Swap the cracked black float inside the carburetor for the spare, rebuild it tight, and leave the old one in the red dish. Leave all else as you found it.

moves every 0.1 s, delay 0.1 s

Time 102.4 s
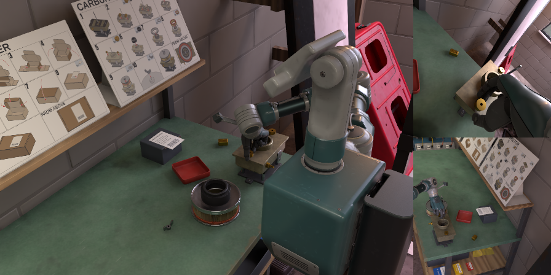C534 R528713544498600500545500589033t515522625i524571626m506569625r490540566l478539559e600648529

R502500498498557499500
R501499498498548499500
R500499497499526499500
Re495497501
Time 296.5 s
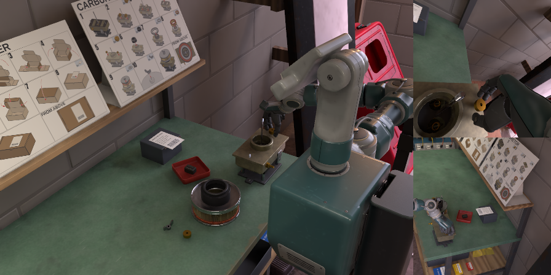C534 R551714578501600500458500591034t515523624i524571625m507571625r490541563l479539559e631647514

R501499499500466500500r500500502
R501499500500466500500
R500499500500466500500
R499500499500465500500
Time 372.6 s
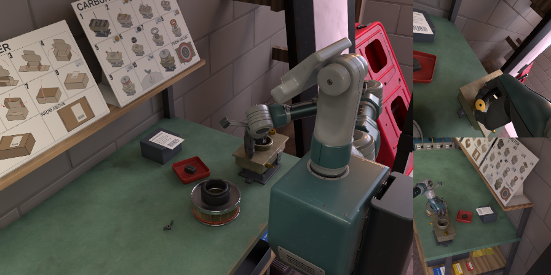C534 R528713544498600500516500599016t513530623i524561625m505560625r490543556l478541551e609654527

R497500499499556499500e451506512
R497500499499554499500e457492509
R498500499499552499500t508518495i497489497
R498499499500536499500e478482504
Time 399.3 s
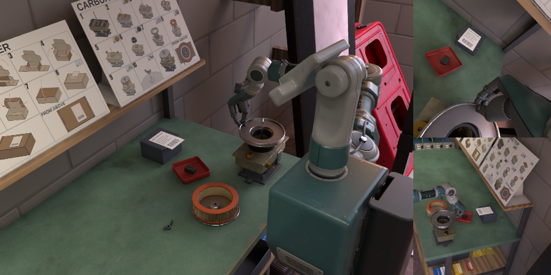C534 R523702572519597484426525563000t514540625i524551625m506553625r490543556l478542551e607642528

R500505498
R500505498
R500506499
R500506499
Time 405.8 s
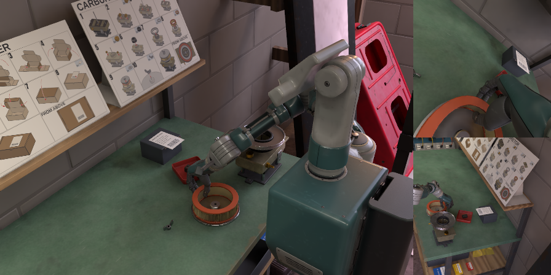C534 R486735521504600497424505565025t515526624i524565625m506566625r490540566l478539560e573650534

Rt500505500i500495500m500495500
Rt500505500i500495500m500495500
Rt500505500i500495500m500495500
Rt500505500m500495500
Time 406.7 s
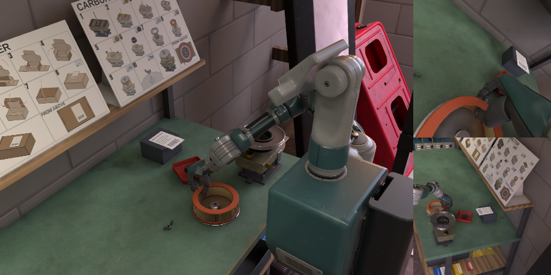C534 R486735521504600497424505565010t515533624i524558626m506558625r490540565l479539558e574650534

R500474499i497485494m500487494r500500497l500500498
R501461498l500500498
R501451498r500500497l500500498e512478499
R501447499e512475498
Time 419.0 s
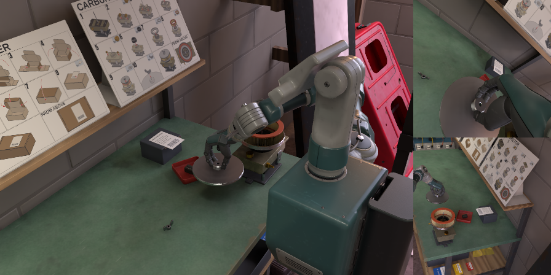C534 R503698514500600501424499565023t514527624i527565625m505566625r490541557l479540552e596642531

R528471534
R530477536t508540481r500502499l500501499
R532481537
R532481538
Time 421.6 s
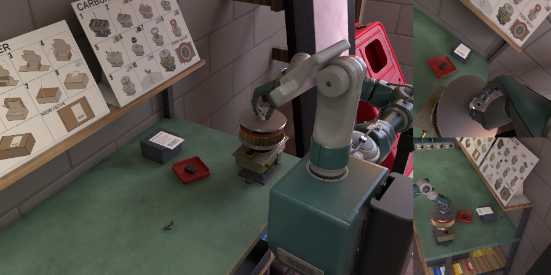C534 R540686561498600501424498565024t523527624i520567626m506564624r490543556l478542551e634652511

Rt497540481i499473489m500484493
R500497497
R500493497
R500491498
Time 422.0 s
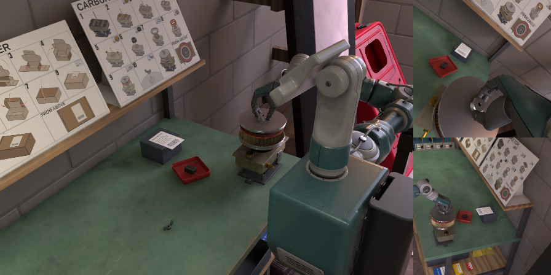C534 R540687561498600500424499565025t516527624i524567626m508566625r490543556l478542551e634652511

R500492498
R500495498
hold
hold
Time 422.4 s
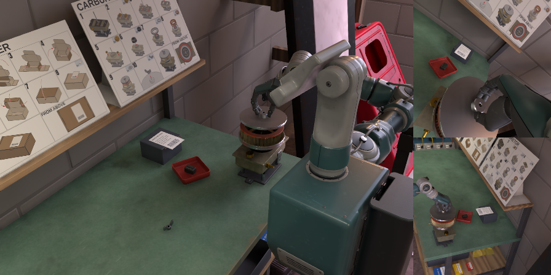C534 R540684561498600500424499564025t512527624i524566625m508567625r490543556l478542551e634652512

R499499499502500500500t509540482i496475490
R499500499504500500500
R499502498
R499503498
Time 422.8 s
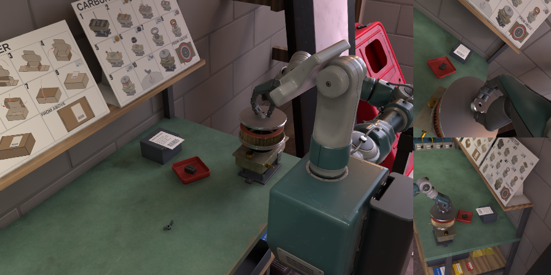C534 R540684561498600503424497564025t513527624i524566626m508566625r490543556l478542551e634652512

hold
R500499498
R500499497501501500500
R501499497e500504498
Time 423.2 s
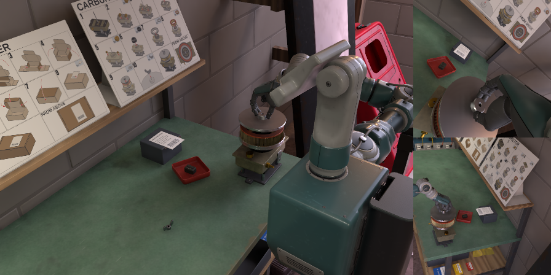C534 R540686561499600504424496564025t514527624i524566626m508566625r490543556l478542551e634652511

Re500505499
R502498499
R502499499t508540481m498482491
R501499500
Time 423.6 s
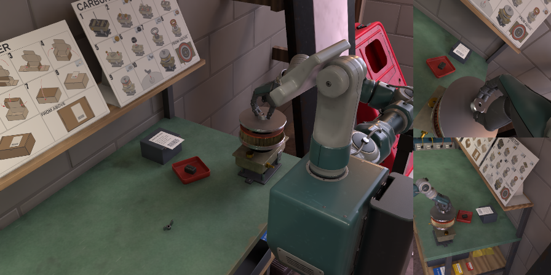C534 R540686561499600505424496565025t514527624i524566626m508566625r490543556l478542551e634653511

R500499500
R499499500
R498499499
R498499498
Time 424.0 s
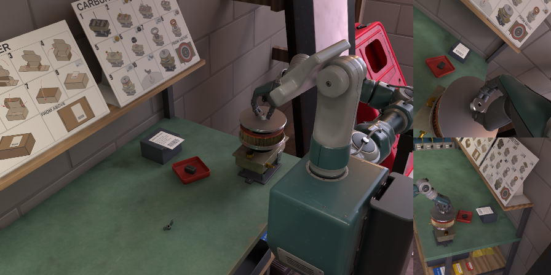C534 R540686561499600504424496565025t517526624i524566626m508566625r490543556l478542551e634653511

R498499497
R499499496
R500499496
R501499496
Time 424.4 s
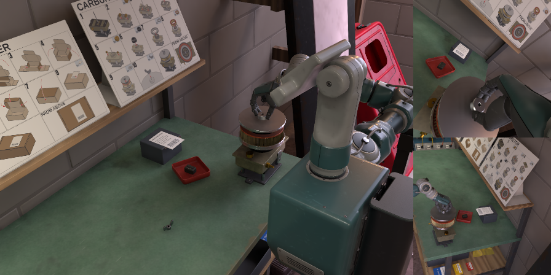C534 R540686561499600504424496565025t517526624i523566626m508565625r490543556l478542551e634653512

R502499497
R502499498
R502500499
R501500500
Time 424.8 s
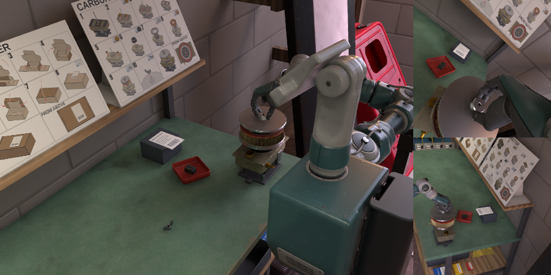C534 R540686561499600505424496565025t517526624i523566626m507566625r490543556l478542551e634653511

R500500499t504541481m498483493
R499499498
R499499498
R499500498
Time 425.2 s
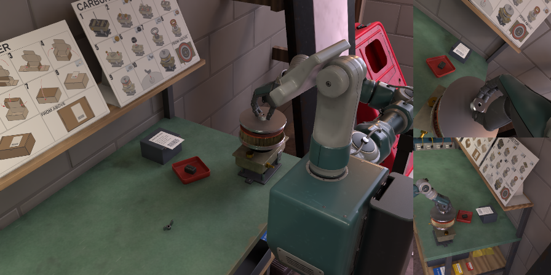C534 R540686561499600504424496565025t516526624i523566626m506565625r490543556l478542551e634653511

hold
R500500498
hold
hold
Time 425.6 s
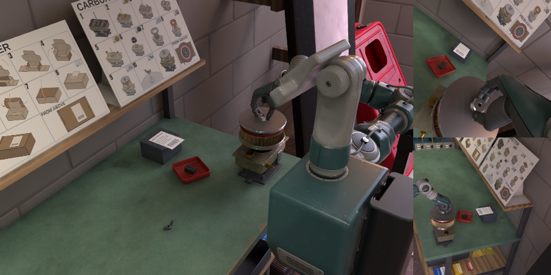C534 R540687561499600504424496565025t516526624i523566626m506565625r490543556l478542551e634653511

hold
R500503499
R500508499t503541481
R500509498
R500508498
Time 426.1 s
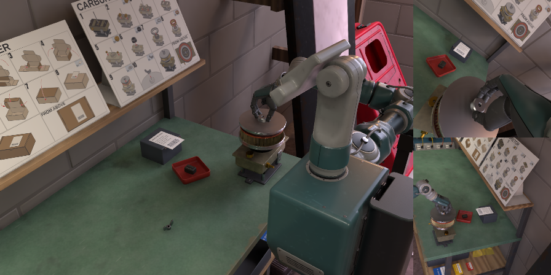C534 R540689561499600504424496565025t516526624i523566626m506565625r490543556l478542551e634653511

R500507498
R500505499
R500502499
hold
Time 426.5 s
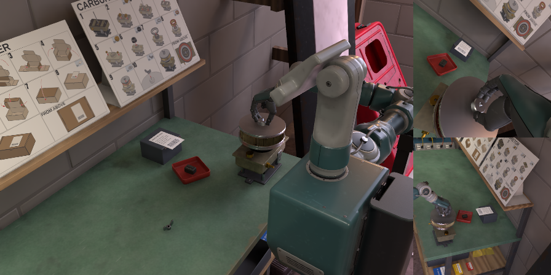C534 R540692561498600505424496565025t514527624i523566626m506566625r490543556l478542551e635653511

hold
R501502499t503522493i499487496m500491496
Rt500501500i500499500m500499500
Rt500499500i500501500m500501500
Rt500499500i499501500m500501500
R500502498t500499500i499502500m500502500
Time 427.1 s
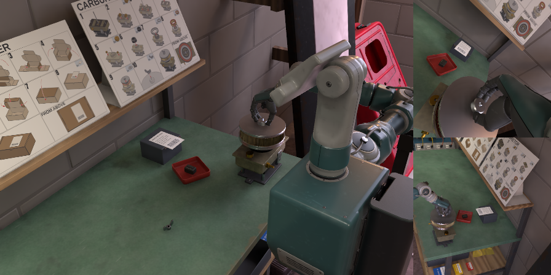C534 R540692561498600505424496565028t514524624i524568626m506567625r490543556l478542551e635653511

Rt500498500i499502500m500503500
Rt500494500i500505500m500506500r500499504l501498502
Rt501495500i500505499m500504500l500499503
Rt501497500i501502499m500502500r500498507l501498506
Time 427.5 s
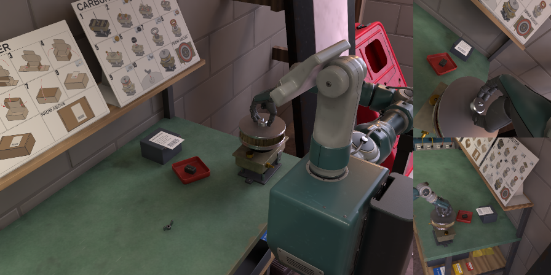C534 R540693561499600504424496565036t514522624i523572626m506572625r490542558l478541552e635653511

Ri501499500r500500504l500499504
R500494498t501500500r500501503
R500483498r500500502l500500502
R497474495t500501500
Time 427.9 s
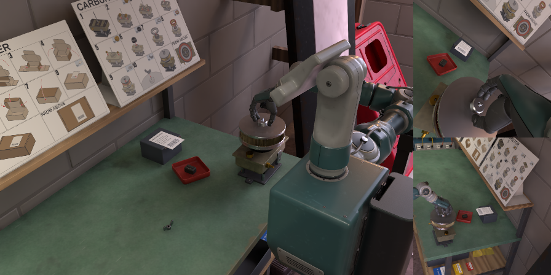C534 R540691561499600504424496565038t515520624i524573626m506573625r490542563l478540557e635653511

R492470490
R482481482r500499501l501500501
R472501473499499500500
R466516468r500499501
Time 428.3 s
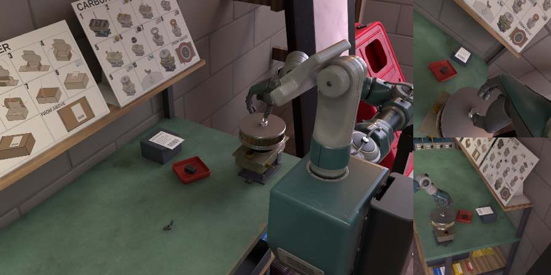C534 R534682556498600505424496565037t515521624i524572626m506573625r490541565l479540559e632651513

R464521466l500500501
R464521466r500500501
R464521465499500500500
R464520465e467489518
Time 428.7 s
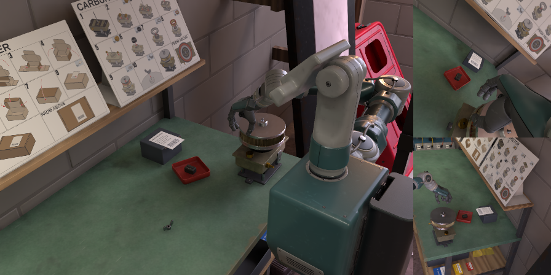C534 R519691542499600504424497565037t515521624i524572626m506573625r490540566l479539560e623648520

R464520465e463487518
R464520466500500500500e459491518
R464520466499500500500e456496517
R464520466e450496514
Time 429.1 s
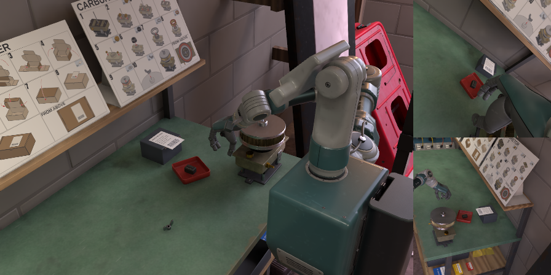C534 R504700527499600503424498565037t515521624i524572626m506573625r490540566l479539560e606643528

R464521465
R465520465499500500500
R465520465
R465520465
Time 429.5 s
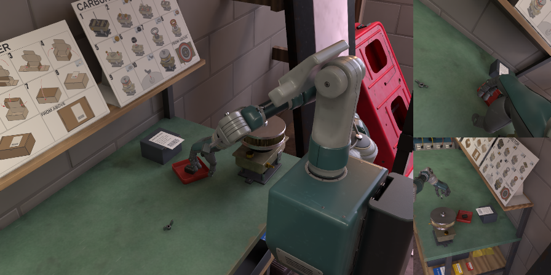C534 R488709513500600502424499565037t515521624i524572626m506573625r490540566l479539560e583643533

R465520466e446507497
R465520466499499500500
R465521465
R467523468
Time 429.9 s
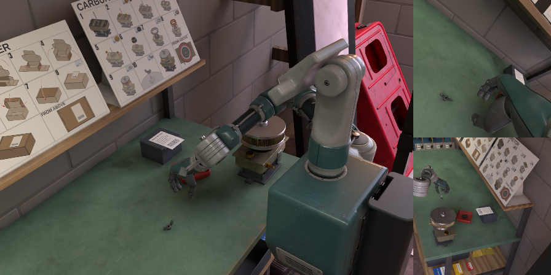C534 R473718498500600501423500564037t515521624i524572626m506573625r490540566l479539560e558646532

R471527472e459518485
R480528480e472518488
R492526490e488516494
R499519498e497510498
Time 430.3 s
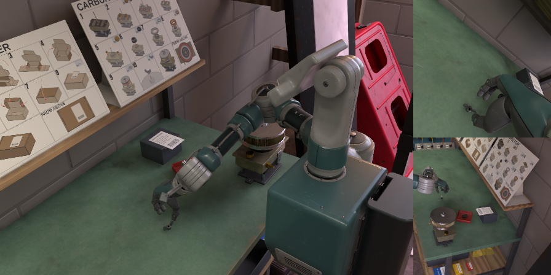C534 R462730488500600501423500564037t515521624i524572626m506573625r490540566l479539560e540654526

R501509499
hold
hold
hold
R500505500500499500500t500501500i500498500m500499500
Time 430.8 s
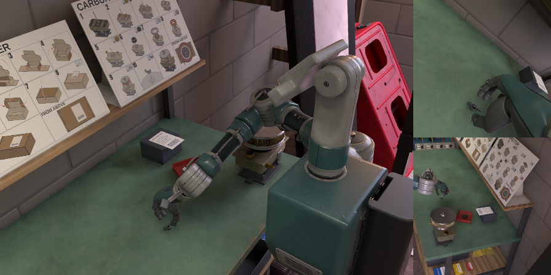C534 R462734488500600501423499564037t515521624i524572626m506573625r490540566l479539560e539657525

R499510501500498500500t501511499i499494499m500495499r500500499l500500499
R499513501500498500500t500501500i500498500m500498500r500500499l500499500
R500514500t500509499i499495499m500495499l500500499
R500514499t499497500i500502500m500501500r500500501l501500500
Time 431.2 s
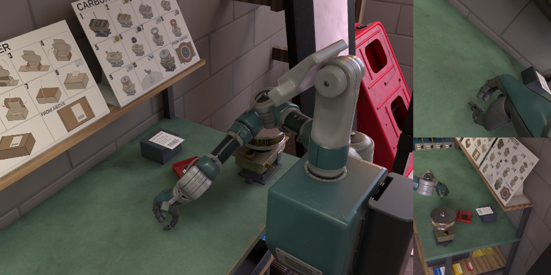C534 R462738489500600501422499562027t516527624i523568625m506570625r490540566l478539559e540659525

R500512499
R500507499t500495501m500502501l500500501
hold
hold
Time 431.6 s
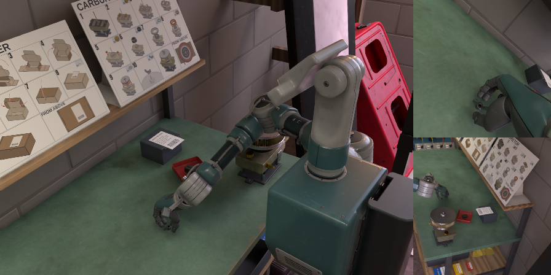C534 R462742489500600500422499562031t515524624i523570625m506570625r490540566l479539559e539662524

hold
R501501499t500502500i500498500m500497500
Rt500505500i500496500m500495500
Ri500496500m500494500
R500501499t500505500i500496500m500494500
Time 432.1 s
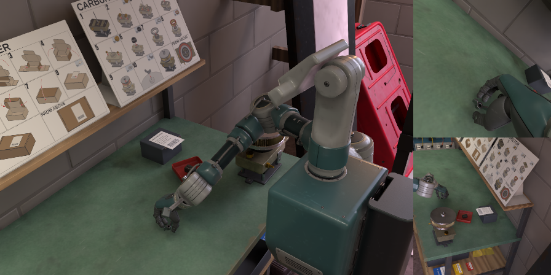C534 R462742489500600500422500562026t515526624i524567625m506567626r490540566l478539560e540662524

Rt500505500i500496500m500494500
Rt500505500i500496500m500494500
Rt500506499i500496500m500494499
Rt500507499i500496500m500494499
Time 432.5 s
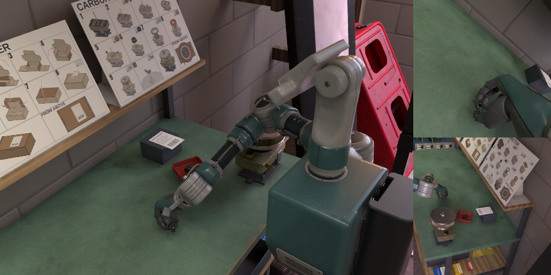C534 R462742489500600500422500562017t515529625i524563625m506559626r490540566l478539560e539662524

Rt500506500i500496500m500495500
Rt500503500i500496500m500498500
Rt501500500i500495500m500502500
Ri500495500
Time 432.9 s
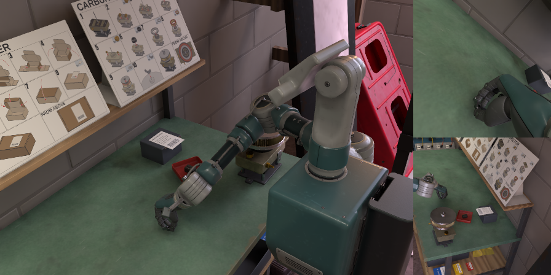C534 R462742489500600500422500562010t515532625i524558625m506555626r490540566l478539560e539662524

Rt501504499i500500499m500499500
Rt501510498i499499499m500496499r500500499l501500499
Rt501516495i499497498m500493497r500500497l501500497
Rt502517495i499493498m500493497
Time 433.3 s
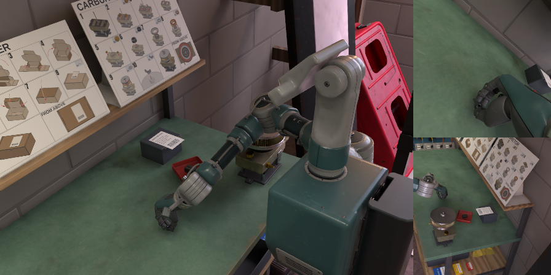C534 R462742489500600500422500562008t515533625i524557625m506555625r490540566l479539559e539662524

R500499499t501515496r500500497l501500497
R500488499t501514496r500500497l501500498
R501474500t501511496m499494497r500500497l500500498e503482504
R507463504t501509497i498494498m499495497r500500497l500500498e511475508
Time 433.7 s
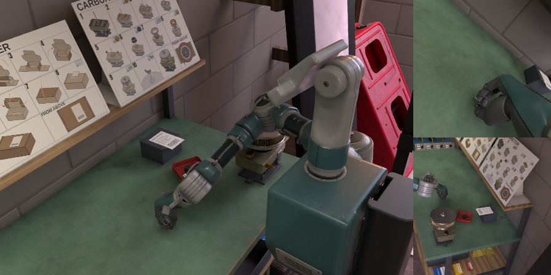C534 R462739489500600500422500562006t515535624i524557625m507555625r490540562l479539556e540662525

R514458511r500500497l500500498e521473511
R524463521t501510497l500501498e536476515
R532471528t501512497r500501497l500501498
R535475531t501513496i499493497m500494498l500501498
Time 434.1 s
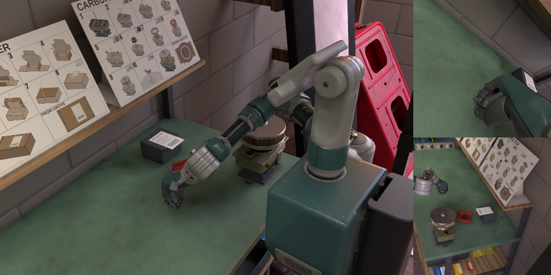C534 R469723496499600501422499562006t515534624i524557625m506554625r490540559l479540553e549651529

R535475531e554483509
R535475530500501500500r499501499l500501499
R535475530m499494497
R535475530
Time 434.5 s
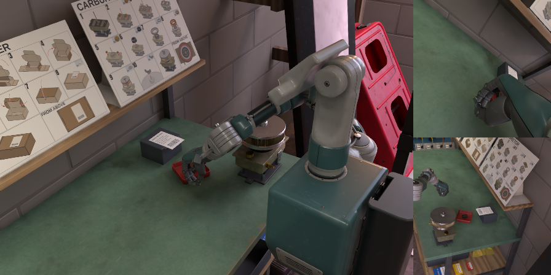C534 R485713510499600500422499563006t515534624i524557625m507554625r490541557l478541551e572644534

R535475531t502513496r500502499
R535475531501501499500t501509497i499495498m500496498
R535475531
R535475530
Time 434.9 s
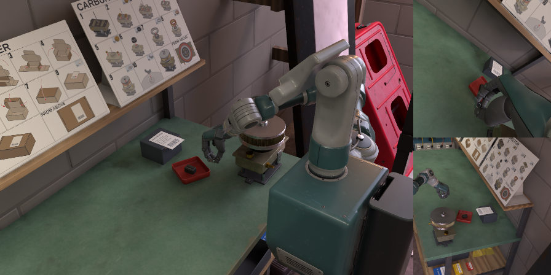C534 R500702524500600501423499564006t515534624i524557625m506554625r490543556l478542551e596643531

R536474531
R536475531500501500500
R535475531
R535475530
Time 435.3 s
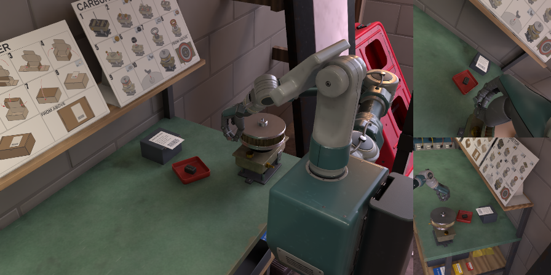C534 R515691538499600500423499564006t515534624i524556625m507554625r490543556l478542551e616645524

R535475530
R535474530500501499500
R535477530
R531488527
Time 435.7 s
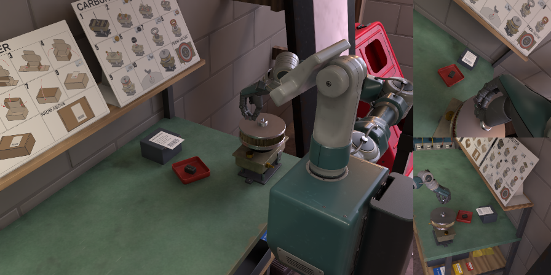C534 R530680552500600500424500565006t515534624i524556625m507554625r490543556l478542551e627649517

R526501521501501500500
R515513511
R505518503
R499513499
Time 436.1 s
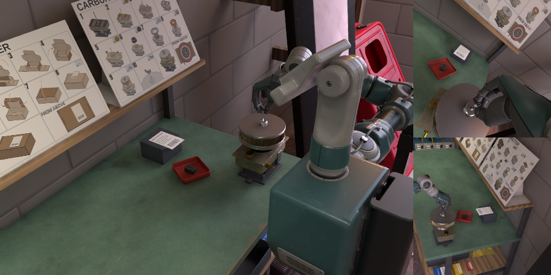C534 R539682560499600500424499565006t515534624i524556625m507554625r490543556l478542551e632651513

hold
hold
hold
hold
R501501499t502510498
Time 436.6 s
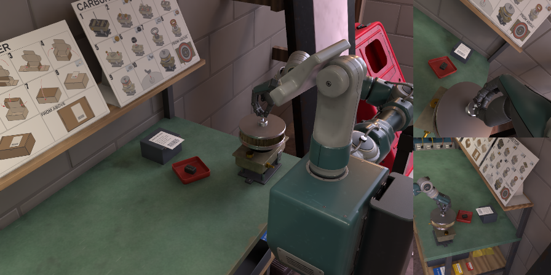C534 R539685561500600500424499565006t515534624i524556625m507554625r490543556l478542551e633651513

R502503500
R502505500
R501505499
R500505498
